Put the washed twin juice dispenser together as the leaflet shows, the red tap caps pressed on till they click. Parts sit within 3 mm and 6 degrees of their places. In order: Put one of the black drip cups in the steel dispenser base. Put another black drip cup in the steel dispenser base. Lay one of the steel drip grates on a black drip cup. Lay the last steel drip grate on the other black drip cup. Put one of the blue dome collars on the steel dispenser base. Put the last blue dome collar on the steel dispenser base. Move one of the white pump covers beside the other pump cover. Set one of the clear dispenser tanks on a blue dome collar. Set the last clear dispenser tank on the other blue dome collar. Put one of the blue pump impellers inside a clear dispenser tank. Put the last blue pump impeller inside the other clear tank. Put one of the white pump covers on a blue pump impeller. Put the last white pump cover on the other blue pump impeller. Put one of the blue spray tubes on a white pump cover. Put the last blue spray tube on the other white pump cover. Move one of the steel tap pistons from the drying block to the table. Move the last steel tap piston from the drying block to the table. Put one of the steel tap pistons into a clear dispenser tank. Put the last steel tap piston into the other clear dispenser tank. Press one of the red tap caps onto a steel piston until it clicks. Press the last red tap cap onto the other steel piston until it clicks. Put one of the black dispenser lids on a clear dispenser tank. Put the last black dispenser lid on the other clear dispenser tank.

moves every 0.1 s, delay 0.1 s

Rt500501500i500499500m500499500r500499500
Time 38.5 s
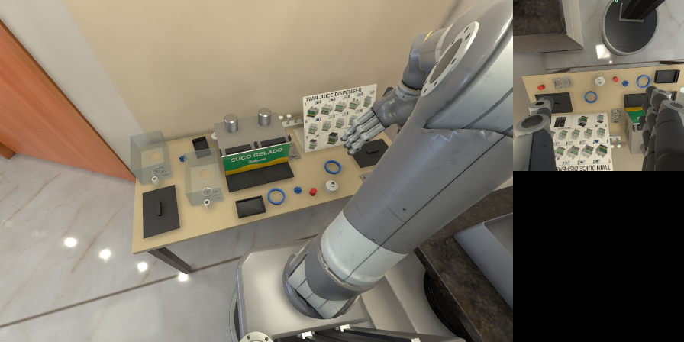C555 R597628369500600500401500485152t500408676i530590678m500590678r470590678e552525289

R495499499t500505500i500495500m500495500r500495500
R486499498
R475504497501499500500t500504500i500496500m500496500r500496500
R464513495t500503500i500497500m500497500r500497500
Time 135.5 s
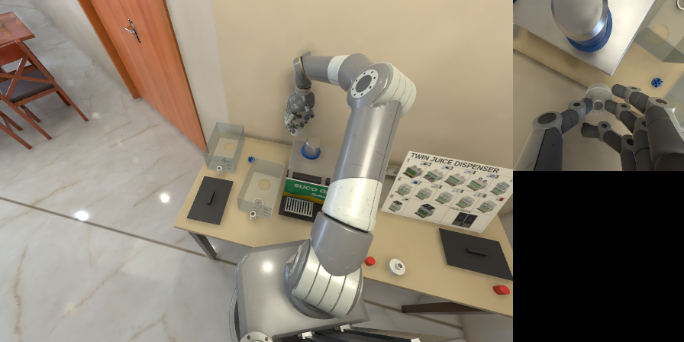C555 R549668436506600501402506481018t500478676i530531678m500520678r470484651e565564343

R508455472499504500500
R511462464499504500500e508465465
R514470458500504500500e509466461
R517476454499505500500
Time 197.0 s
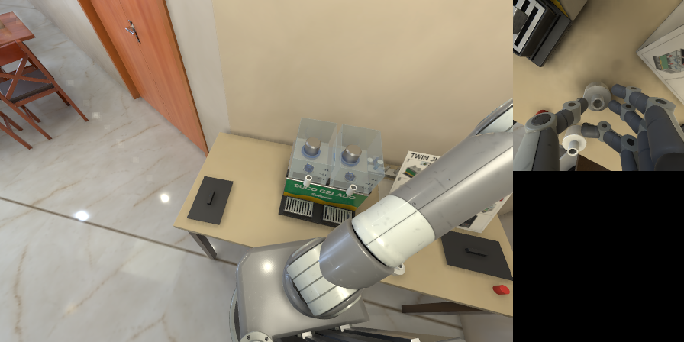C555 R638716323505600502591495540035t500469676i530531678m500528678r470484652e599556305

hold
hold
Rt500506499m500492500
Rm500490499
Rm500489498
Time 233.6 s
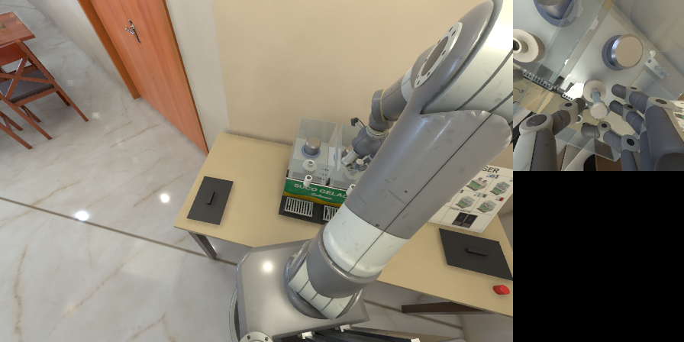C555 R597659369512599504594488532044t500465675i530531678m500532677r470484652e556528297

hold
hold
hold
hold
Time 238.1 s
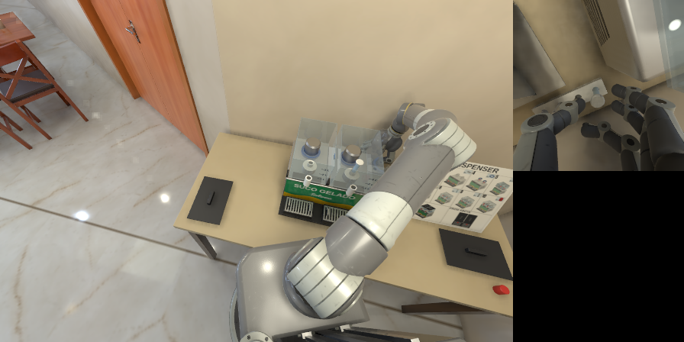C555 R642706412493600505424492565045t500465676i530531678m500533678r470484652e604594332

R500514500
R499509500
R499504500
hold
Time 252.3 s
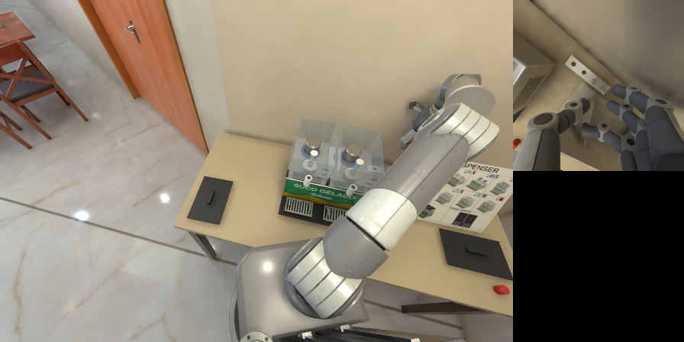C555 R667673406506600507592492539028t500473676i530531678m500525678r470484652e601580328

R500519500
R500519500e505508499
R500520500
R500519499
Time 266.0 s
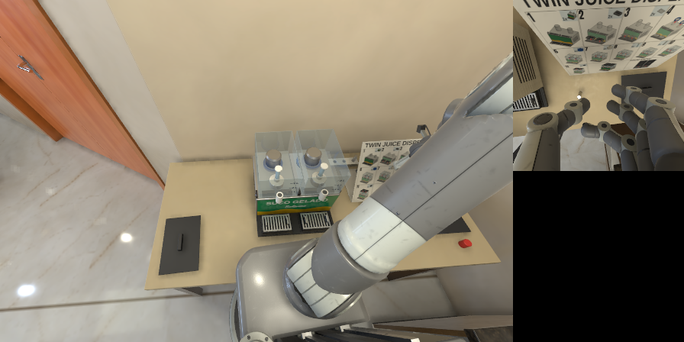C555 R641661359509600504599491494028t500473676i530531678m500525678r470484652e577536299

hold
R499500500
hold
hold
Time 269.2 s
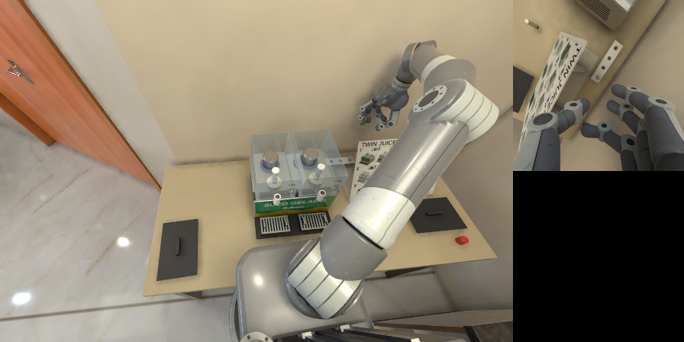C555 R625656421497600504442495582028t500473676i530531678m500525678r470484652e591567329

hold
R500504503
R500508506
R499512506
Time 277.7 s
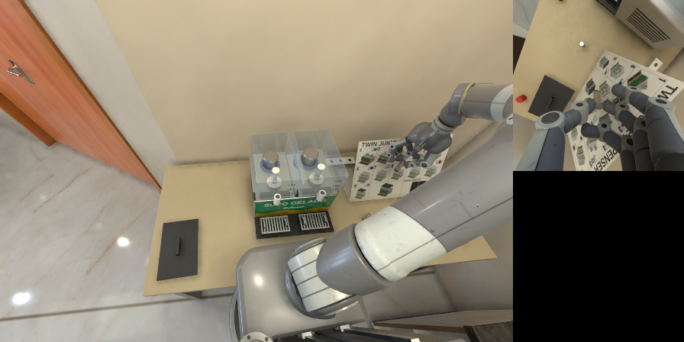C555 R642662368497600505443495582011t500483676i530531678m500517677r470484652e595546292

R509540467
R509542469
R508544472e519516492
R506546476
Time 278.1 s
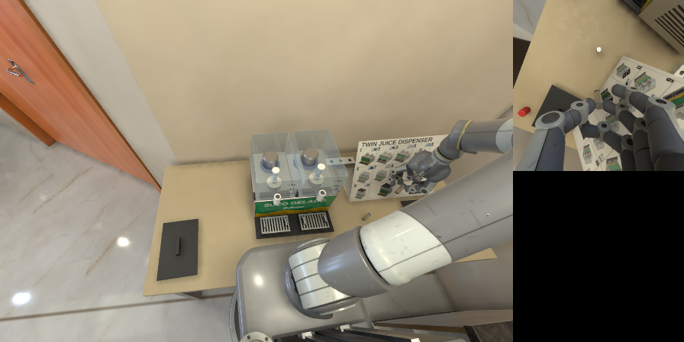C555 R646681353497600504442495582011t500483676i530531678m500517677r470484652e603551288

R505548481
R504547487
R502537492
R501525496
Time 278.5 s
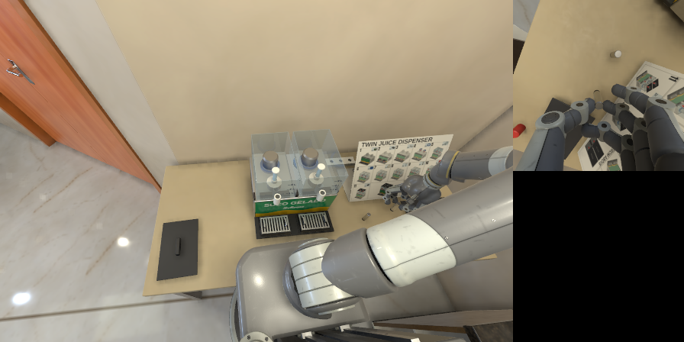C555 R648702345497600504443495582011t500483676i530531678m500517677r470484652e611561289

R500511499
hold
R500499500
hold
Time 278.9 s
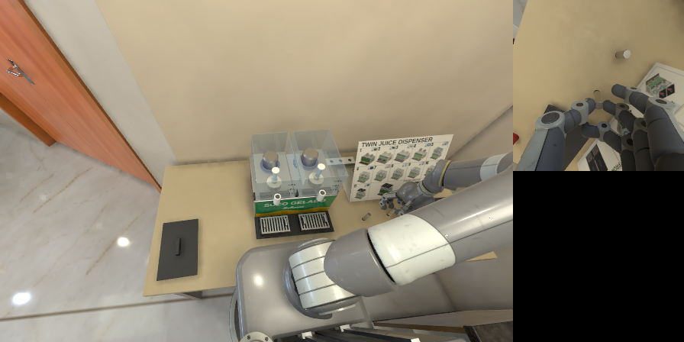C555 R648707345497600504443495582011t500483676i530531678m500517677r470484652e612563290

R500501500
R500507500502500501500
R500513499503500502500
R500514499502500502500
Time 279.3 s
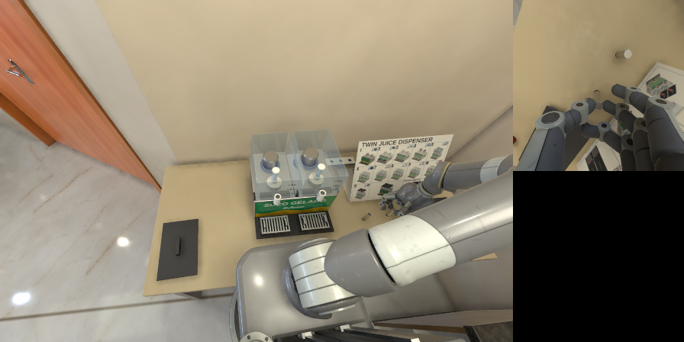C555 R648710345496600507443492582011t500483676i530531678m500517677r470484652e614565289

R499512500
R500509500501500500500
R500507500
hold
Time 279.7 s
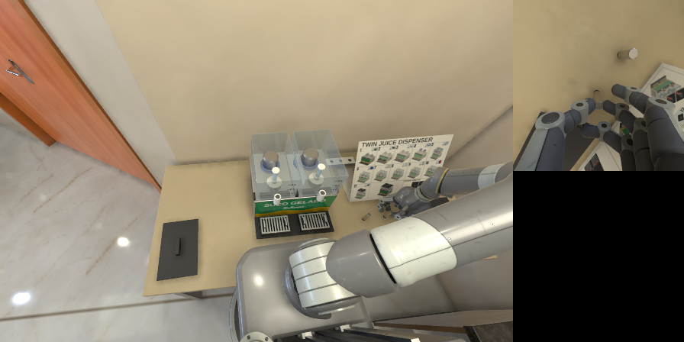C555 R648714345495600508443491581011t500483676i530531678m500517677r470484652e616569289

hold
hold
hold
Rt500488500m500507500
Rt500490499m500506499
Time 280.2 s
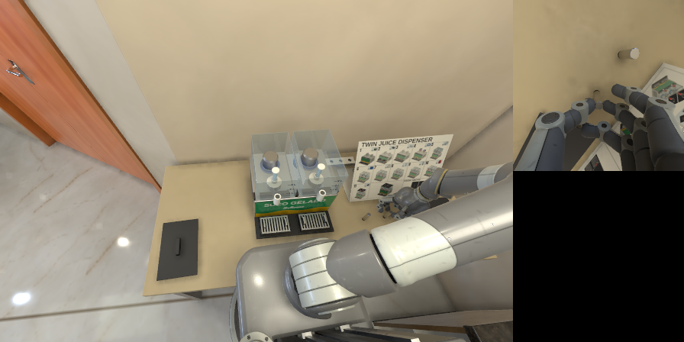C555 R648715345495600508443491581013t500482676i530531678m500518677r470484652e616569289

Rt500491498m500506499
Rt500492499m500507500
Rt500497500m500503501
Rt500500501m500501502
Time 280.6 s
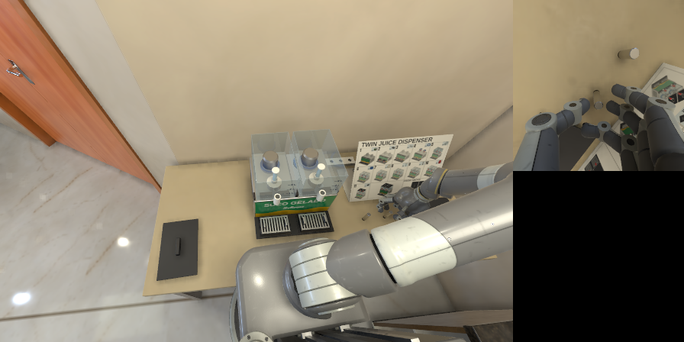C555 R648714345495600508443491581031t500471675i530531678m500525677r470484652e616569289

hold
hold
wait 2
R500490500
R500480500
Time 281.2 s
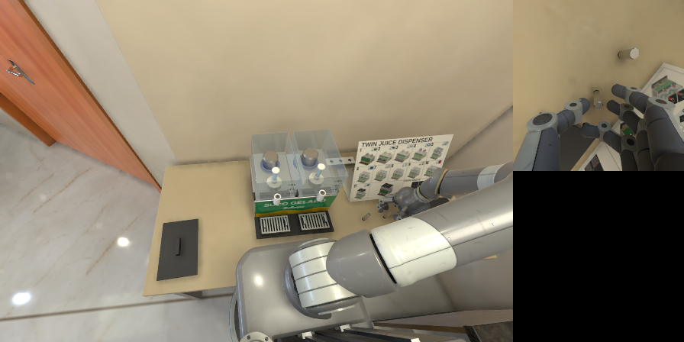C555 R648713345495600508443491581029t500473676i530531678m500525678r470484652e615568288

R500477500
R500480500
R500488500
hold
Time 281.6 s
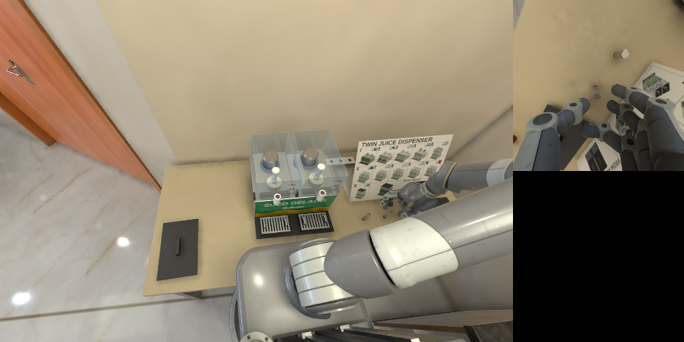C555 R648704345495600508443491581029t500473676i530531678m500525678r470484652e612562286

hold
hold
Rt500497501i500505501m500503501r500505505
Rt500481506i500520503m500519505r500530523
Rt500458506i500561498m500538505r500580531
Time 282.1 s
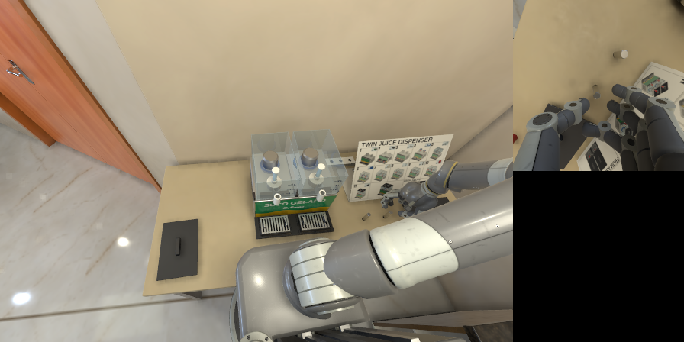C555 R648705345495600508443491581039t500468678i530537680m500530680r470492660e612562286

Rt500443500i500577486m500554500r500622505
Rt500452495i500562480m500547495r500599488
Ri500530484
Ri500514489
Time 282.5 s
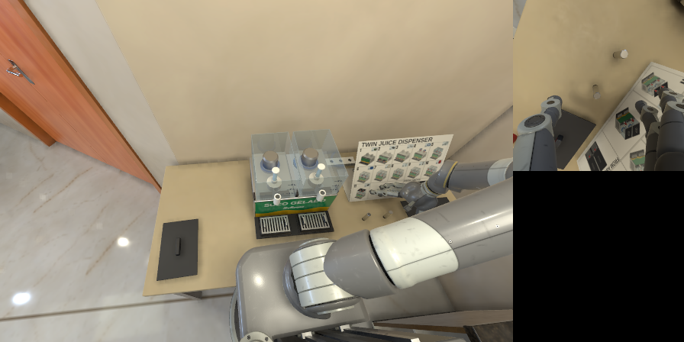C555 R648705345495600508443491581150t500413678i530614665m500587680r470610668e612562286

Rt500494497i500511491r500514490
Rr500511491
R500498500501499498500t500506499m500492500
R499495500504496495500t500511500i500501499m500489500r500502498
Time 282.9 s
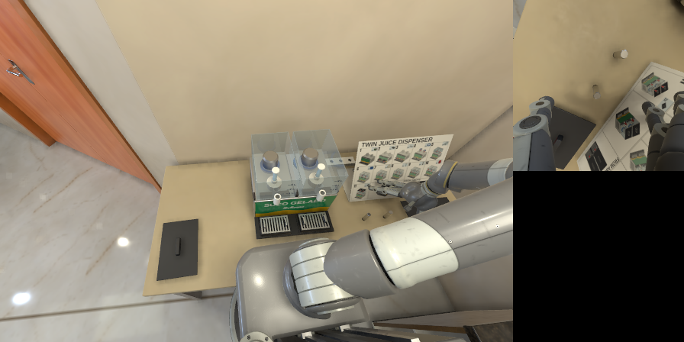C555 R648704345496600508442491581152t500410676i530624657m500588679r470621660e612562286

R498493499506493491500t500512500m500489500
R498494497507492489500t500510499m500490499
R498497498508491489500t500507499m500490499
R498499498509491489500t500506499m500490499
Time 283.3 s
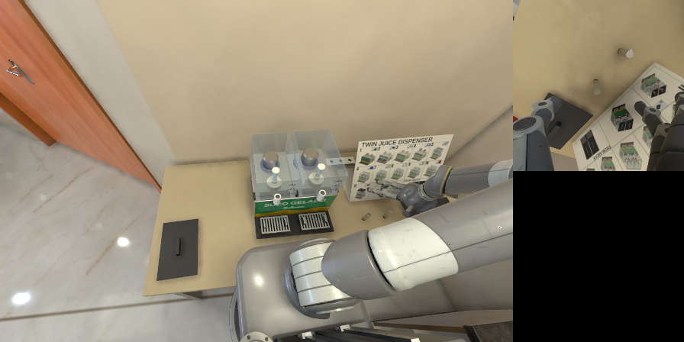C555 R648702345509598519431492572125t500424676i530624657m500572678r470621660e607555283

R498500498510491489500t500506500m500489500
R498501498510490489500t500507500m500488500
R498503498509491490500t500508500m500487500
R498505499508493493500t500509500m500488500
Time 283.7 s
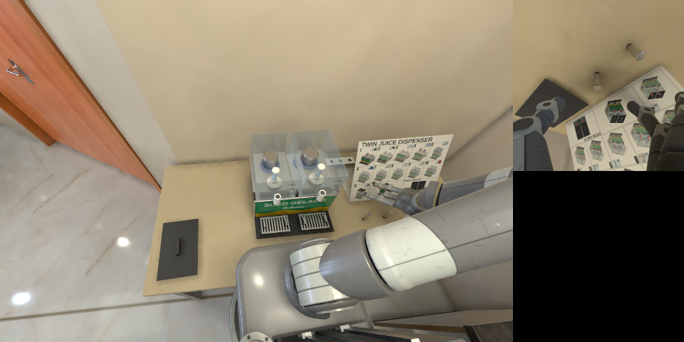C555 R647703344521591535421495561104t500431676i530624657m500558678r470621660e604552283

R499505499506495495500t500509500m500488500
Rt500509500m500488500
Rt500509500m500488500
Rt500509500m500488500
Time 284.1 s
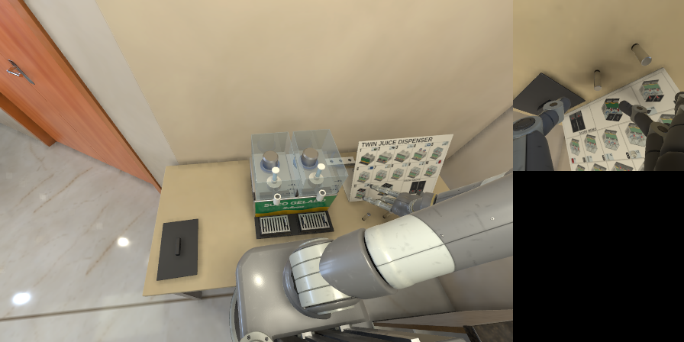C555 R647704344523588541418495557080t500441676i530624657m500543678r470622660e605553284

Rt500510500m500488500
Rt500509500m500488500
Rt500512500m500495500
Rt500512500m500495500
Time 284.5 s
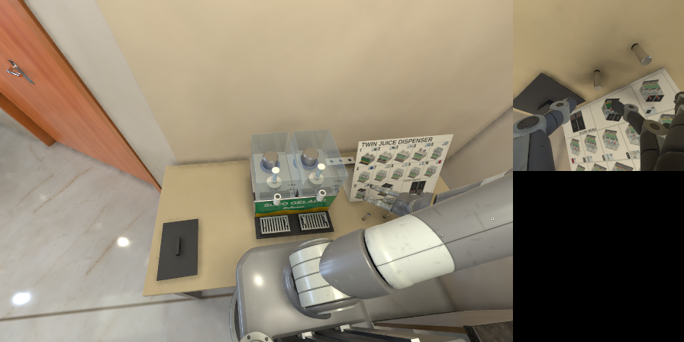C555 R647704344523588541418495557056t500451676i530624657m500530678r470622660e605553284

Rt500512500
Rt500512500
Rt500508500m500499500
Rt500505499i500498502m500490498r500502498
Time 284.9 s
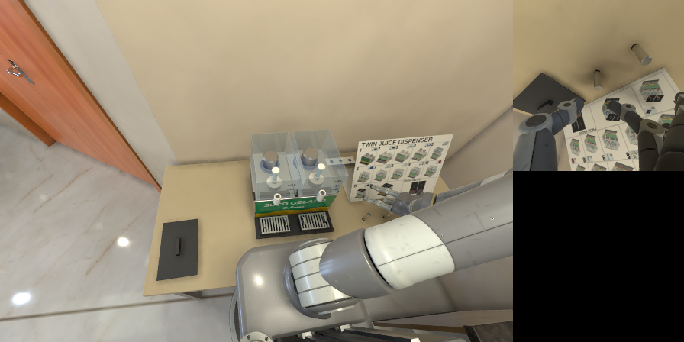C555 R647704344523588541418495557040t500465676i530624657m500528678r470622660e605553284

R500504500500503500500t500506500i500501500m500499500r500503497
R499510501500508500500t500509498i500498502m500490497r500502498
R499516502500510500500t500503500i500500499m500505501r500505496
R500520501500508500500i500501499m500505501
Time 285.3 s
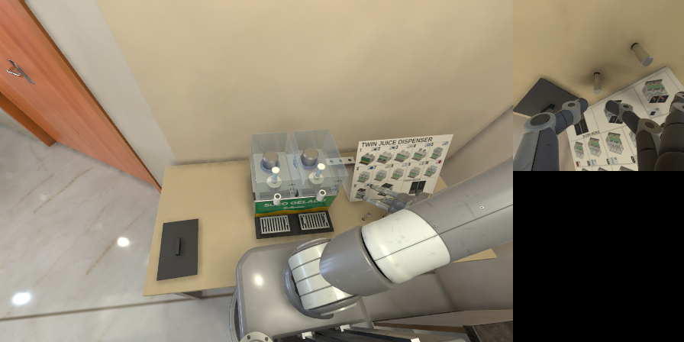C555 R647708344526588539424495564026t500471675i530621660m500521676r470621660e604555293

R501520499500505500500t500499501i500505496r500504497
R500515499
R499508500i500502498
R499503500
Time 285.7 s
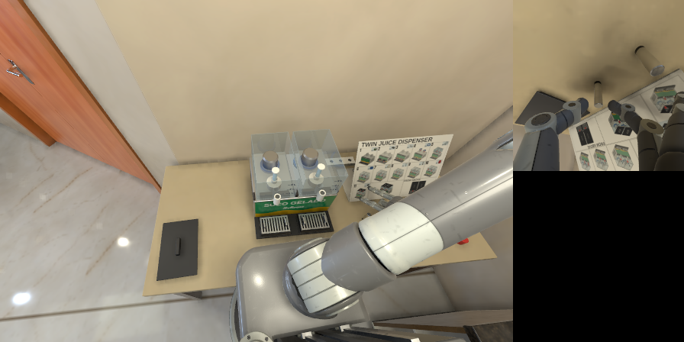C555 R647715344528588538427494568034t500470676i530625657m500527678r470624657e605559299

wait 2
Rt500505500m500496500
hold
Rt500505500m500496500
Rt500505500m500496500
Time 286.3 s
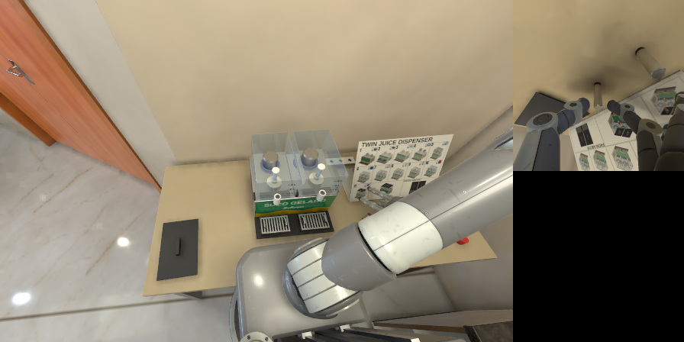C555 R647715344528588538427494568027t500474676i530625657m500524678r470624658e605559299

Rt500505500m500496500
Rt500505500m500496500
Rt500505500m500496500
Rt500505500m500496500
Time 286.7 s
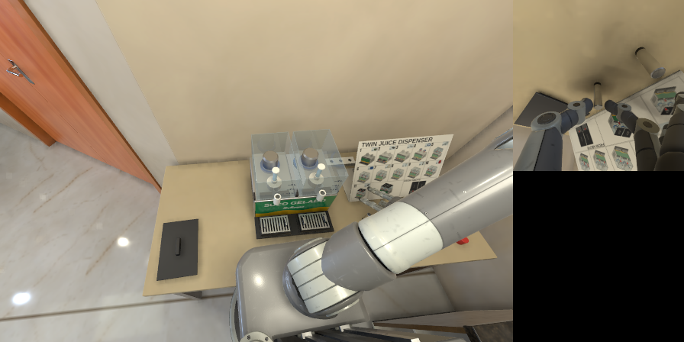C555 R647715344528588538427495568017t500479676i530625657m500520678r470624658e605559299

Rt500505500m500496500
Rt500502499m500497499
Rt500508497i500495504m500487495r500498502
Rt500513494i500493506m500478490r500494505
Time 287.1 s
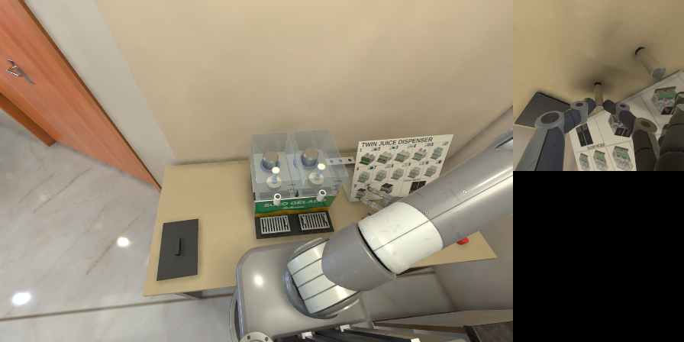C555 R647715344528588538427494568012t500482676i530624658m500517678r470623658e605559299

Rt500515493i500493506m500476489r500491508
Rt500516493i500492506r500491507
Ri500492506m500477490r500492506
Ri500492506r500494504
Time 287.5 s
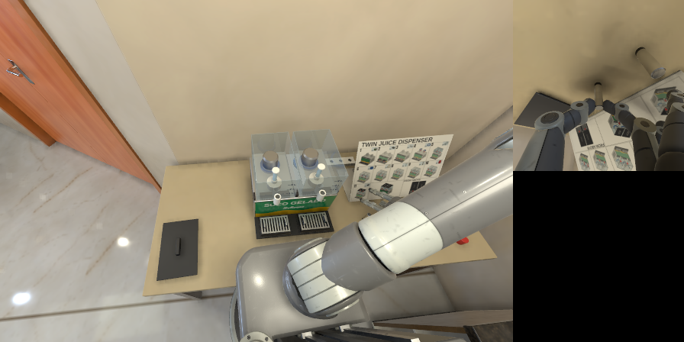C555 R647715344528588538427495568010t500483675i530614666m500516677r470611668e605559299

Ri500492505
R500499500i500492505
R500494500i500493504r500502498
R500488500i500493504
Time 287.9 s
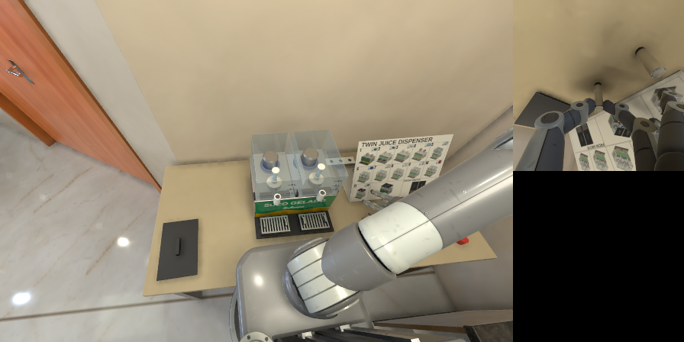C555 R647714344528588538427495568010t500483675i530605672m500516677r470604673e605559299

R500482500
R499479500i500495502
R500483500
R500490500i500497501
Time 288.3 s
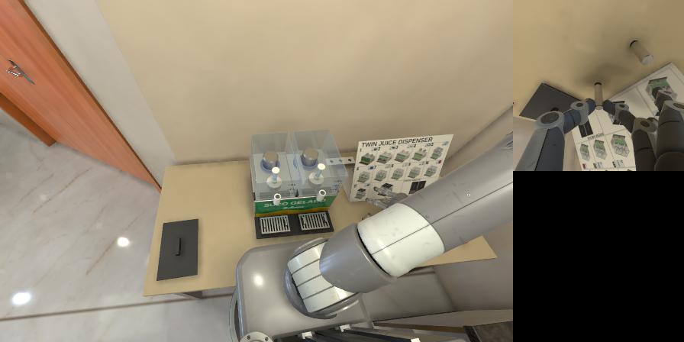C555 R647706344528588538427495568010t500483675i530598675m500516677r470602674e601553295

R500497500i500497501
hold
hold
R500499500
hold
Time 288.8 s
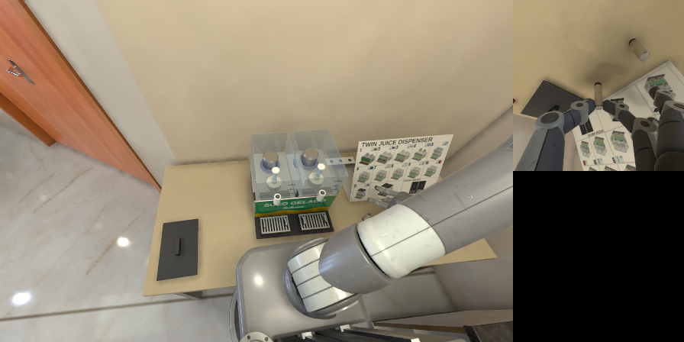C555 R647705344528588538426495568010t500483675i530595676m500516677r470602674e601552294

B494500502
B484500505
B473500510
B463499516
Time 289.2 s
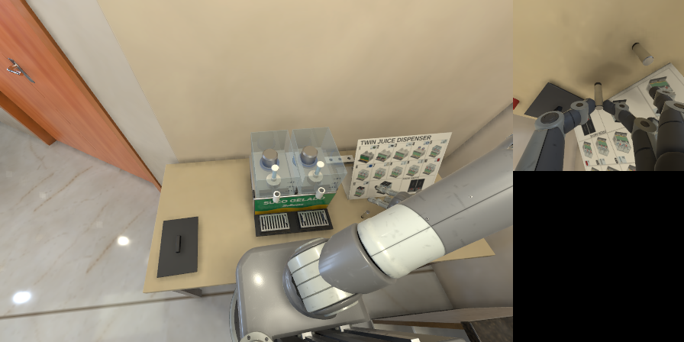C555 R647705344528588537427495568010t500483675i530595676m500516677r470602674e601552294

B454499520
B447499520
B441498520
B438498522
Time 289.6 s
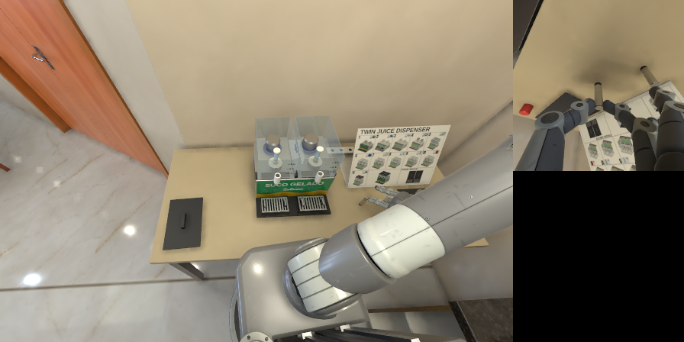C555 R647705344528588538427495568010t500483675i530595676m500516677r470602674e601552294

B436498521
B436498520
B438498519
B443498517
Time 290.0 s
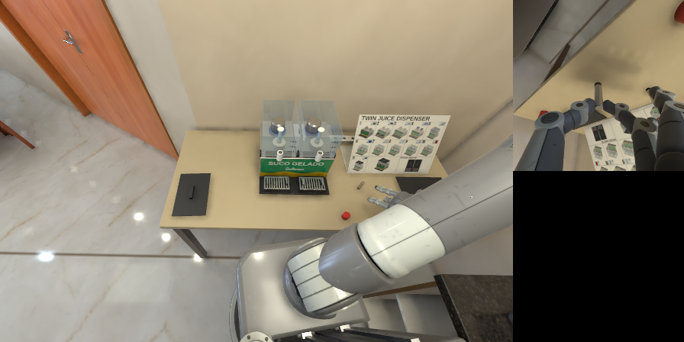C555 R647705344528588538427494568010t500483675i530595676m500516677r470602674e601552295

B449499514
B457499511
B466499510
B476499507
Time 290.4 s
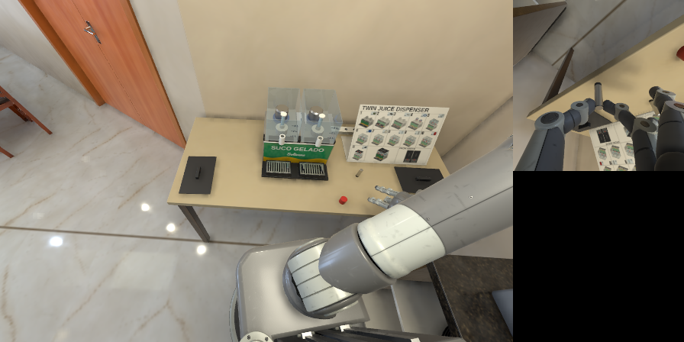C555 R647705344528588538426494568010t500483675i530595676m500516677r470602674e601552294

B487499503
hold
hold
hold
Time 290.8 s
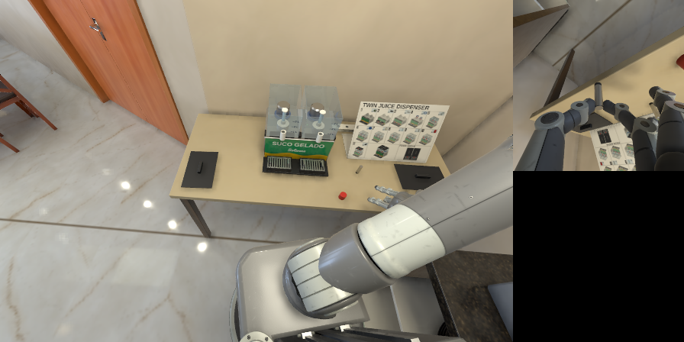C555 R647705344528588538426494568010t500483675i530595676m500516677r470602674e601552294

hold
hold
hold
R496491502500499500500 B500500500
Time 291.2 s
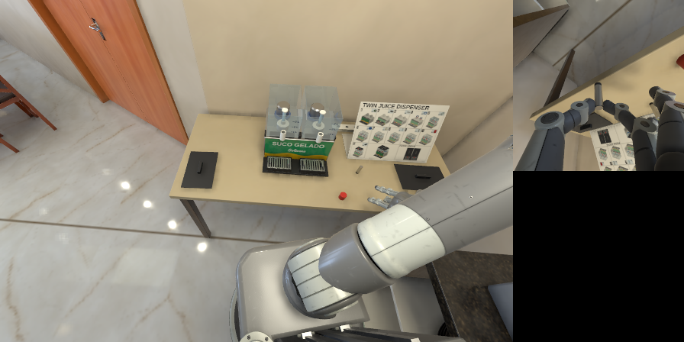C555 R647705344528588538427495568010t500483675i530595676m500516677r470602674e601552294

R490481506500498500500
R480474512500497500500
R471472518500495500500
R465472522500493500500
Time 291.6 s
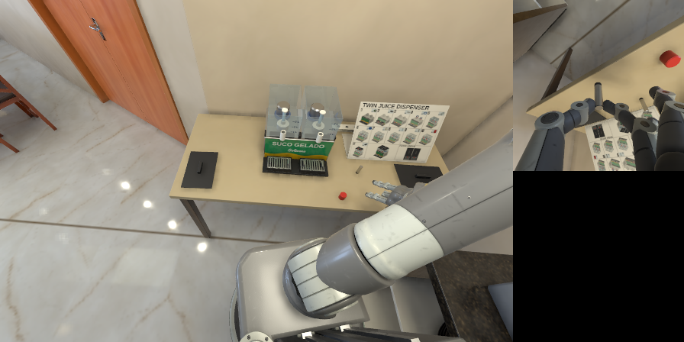C555 R639695349526588539423495564010t500483675i530595676m500516677r470602674e592544292

R462474524500493500500
R460475525500493500500
R459477525500492501500
R459478525500492501500
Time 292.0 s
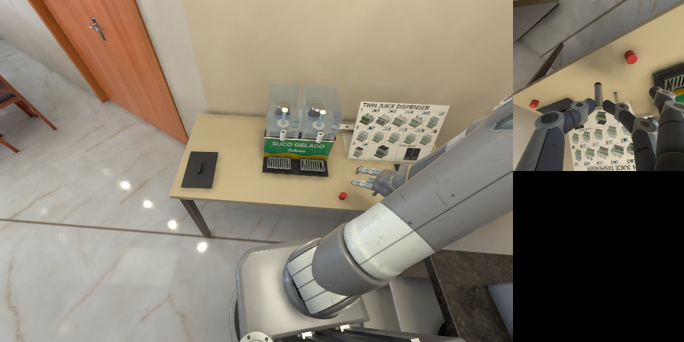C555 R621683360522588542416495555010t500483675i530595676m500516677r470602674e580535292

R461479525500493500500
R459480526500492500500
R458480526500492501500
R459481525500492501500
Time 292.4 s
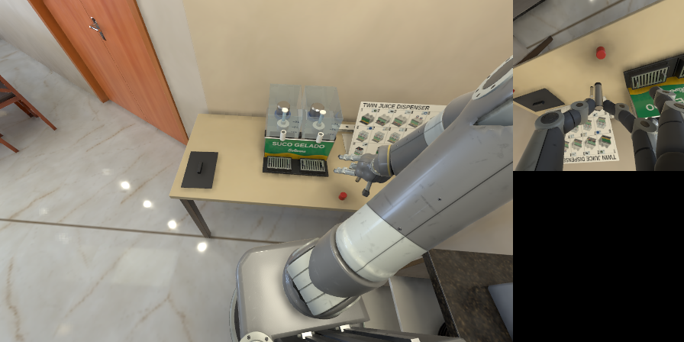C555 R603674371517588544411495545010t500483675i530595676m500516677r470602674e569530291

R459482526500492500500
R458482527500492500500
R458482527500492501500
R459483526500492501500
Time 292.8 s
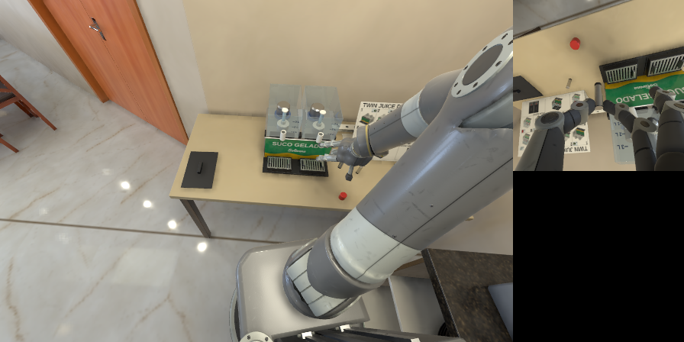C555 R584666383511589545406495533010t500483675i530595676m500516677r470602674e562528291

R459484527501492500500
R457485527501492500500
R457485527500492501500
R458485526500492501500
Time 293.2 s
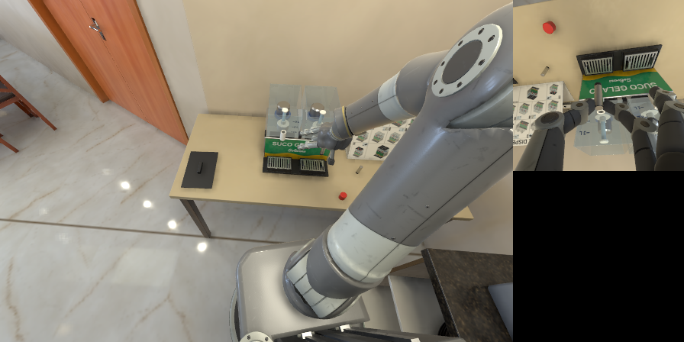C555 R565658395506588546403495522010t500483675i530595676m500516677r470602674e557527294

R458486527500492501500
R456487527500492500500
R457488527501492500500
R458490527501492501500
